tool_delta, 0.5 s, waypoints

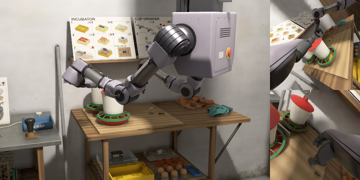R 35 460 2113, 0 100 -1, -47 1 88, 47, tips 15 16 125, 23 78 125, 5 78 125, -11 40 66, -27 38 59. L -227 423 1788, 11 91 39, -45 40 -80, 27, tips 55 -104 74, 30 -140 101, 5 -153 102, -20 -144 98, -44 -122 85. Base. Camera 641, 0 21 98, 100 0 0

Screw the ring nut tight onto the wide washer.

R415512591499499520496t500502500i500498500m500498500r500499500l500499500 L500500500500500500501t500500500i500497496m500499500r500500500 B500500500
